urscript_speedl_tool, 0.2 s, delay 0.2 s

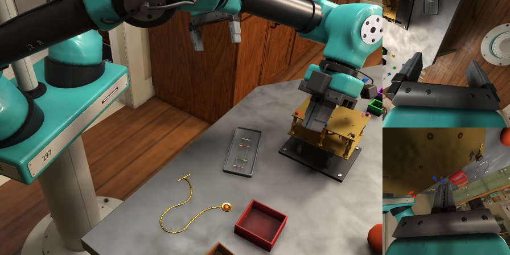R 237 440 541, -34 84 -43, 52 -21 -83, 1. L 66 422 841, 18 84 -52, -87 38 32, 94. Camera 564, 0 64 77, 100 -1 0

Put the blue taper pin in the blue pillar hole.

speedl(in_tool([0.001, -0.001, -0.001, 0.00, 0.00, 0.00]), a=5) # right
rq_move(255) # right
speedl(in_tool([0.000, 0.000, 0.000, 0.00, 0.00, 0.00]), a=5) # left
rq_move(0) # left
